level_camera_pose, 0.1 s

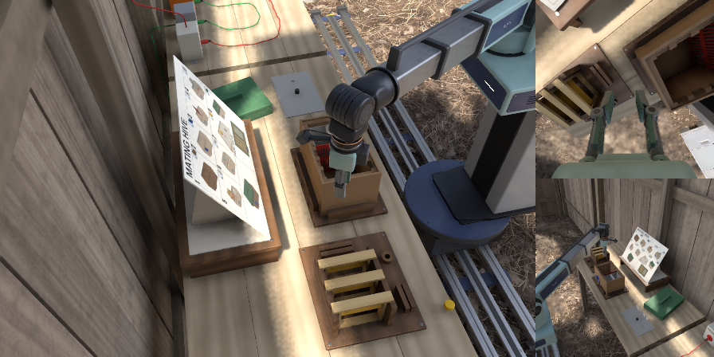R 115 794 668, -1 100 0, 34 0 94, 36. Camera 987, -5 75 66, 100 7 0
R529699417499600500534500594036

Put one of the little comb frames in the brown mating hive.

R529698403499600500507500600036
